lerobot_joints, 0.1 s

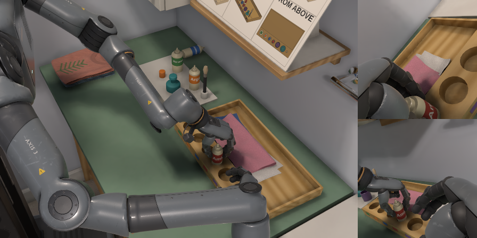R joints 18 54 -5 68 116 -83 -27, 527 -362 178, -32 70 -64, 87 48 8, 50, tips 16 14 124, 27 80 124, 6 80 125, -16 80 121. L joints 56 -1 -77 58 17 -62 78, 585 -176 78, 0 1 -100, -99 14 0, 24, tips 18 -25 124, 25 -66 125, 6 -65 124, -14 -43 57. Torso joints 744. Camera 261 -930 991, 19 70 -69, 96 -27 -1
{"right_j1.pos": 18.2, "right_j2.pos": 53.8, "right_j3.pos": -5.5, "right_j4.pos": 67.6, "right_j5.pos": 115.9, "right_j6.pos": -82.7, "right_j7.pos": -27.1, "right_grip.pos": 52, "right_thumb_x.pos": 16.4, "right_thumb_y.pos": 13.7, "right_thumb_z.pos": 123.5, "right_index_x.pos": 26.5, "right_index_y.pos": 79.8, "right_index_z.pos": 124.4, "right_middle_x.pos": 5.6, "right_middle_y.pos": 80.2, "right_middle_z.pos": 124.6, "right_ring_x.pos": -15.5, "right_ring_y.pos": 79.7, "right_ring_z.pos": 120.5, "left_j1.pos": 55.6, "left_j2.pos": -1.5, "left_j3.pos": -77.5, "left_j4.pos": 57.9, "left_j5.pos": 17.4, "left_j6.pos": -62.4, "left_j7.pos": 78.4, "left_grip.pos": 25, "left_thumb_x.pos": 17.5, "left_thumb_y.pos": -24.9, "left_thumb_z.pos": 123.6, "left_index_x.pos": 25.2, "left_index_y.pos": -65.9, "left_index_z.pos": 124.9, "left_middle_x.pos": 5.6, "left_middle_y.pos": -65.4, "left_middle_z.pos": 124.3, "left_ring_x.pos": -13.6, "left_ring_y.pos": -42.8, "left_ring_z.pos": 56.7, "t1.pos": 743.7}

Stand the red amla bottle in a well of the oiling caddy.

{"right_j1.pos": 18.3, "right_j2.pos": 53.8, "right_j3.pos": -5.5, "right_j4.pos": 67.5, "right_j5.pos": 115.9, "right_j6.pos": -82.8, "right_j7.pos": -27.1, "right_grip.pos": 52, "right_thumb_x.pos": 16.5, "right_thumb_y.pos": 13.5, "right_thumb_z.pos": 123.5, "right_index_x.pos": 26.4, "right_index_y.pos": 79.9, "right_index_z.pos": 124.4, "right_middle_x.pos": 5.6, "right_middle_y.pos": 79.9, "right_middle_z.pos": 124.5, "right_ring_x.pos": -15.4, "right_ring_y.pos": 79.8, "right_ring_z.pos": 120.6, "left_j1.pos": 55.4, "left_j2.pos": -1.6, "left_j3.pos": -77.7, "left_j4.pos": 57.4, "left_j5.pos": 17.2, "left_j6.pos": -62.0, "left_j7.pos": 78.5, "left_grip.pos": 10, "left_thumb_x.pos": 19.7, "left_thumb_y.pos": -41.0, "left_thumb_z.pos": 119.5, "left_index_x.pos": 24.2, "left_index_y.pos": -56.0, "left_index_z.pos": 122.0, "left_middle_x.pos": 5.6, "left_middle_y.pos": -58.6, "left_middle_z.pos": 121.5, "left_ring_x.pos": -13.4, "left_ring_y.pos": -42.4, "left_ring_z.pos": 56.7, "t1.pos": 743.7}
